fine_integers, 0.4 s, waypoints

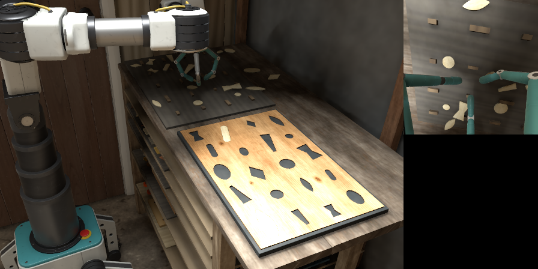R 585 7 34, 7 -4 -100, 40 92 -1, 42, tips 0 -27 167, 24 13 167, -24 14 168. Base. Camera 32 -1200 716, 35 75 -56, 91 -42 0
58468,657,3417,6180,30014,-402,4246,0,-2746,16704,2423,1342,16717,-2391,1404,16776,0,0,0

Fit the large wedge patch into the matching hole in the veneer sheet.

62027,18555,2267,6048,29774,-211,4273,0,-2751,16699,2406,1340,16718,-2365,1398,16765,0,-2,0
